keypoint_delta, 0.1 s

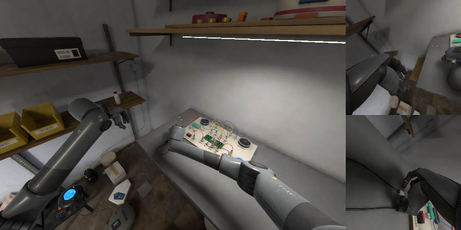R 23 601 559, 28 94 20, -37 -9 92, 12, tips 18 27 107, 26 66 109, 6 44 74, -13 40 67. L -249 390 457, 16 98 15, 0 15 -99, 22, tips 16 -27 123, 25 -66 125, 6 -66 124, -13 -40 66. Base. Head 0 36. Camera 1470, 0 59 81, 100 0 0

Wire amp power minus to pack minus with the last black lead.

R500505500498500505501500496t500499499i500500499m500500500r500500500 L500500500t500500500i500499500r500500500 B500500500
